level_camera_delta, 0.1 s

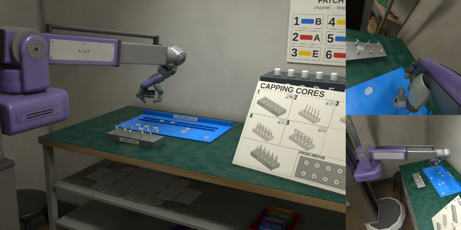R -97 433 1800, 0 100 0, -100 0 -3, 11, tips 17 27 104, 18 69 105, 6 36 87, -8 32 78, -18 32 70. Base. Camera 1341, 0 26 97, 100 0 0

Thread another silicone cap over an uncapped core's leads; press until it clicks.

R500500500500500500501t500500500i500500500m500500499r500500500l500500500 B500498500
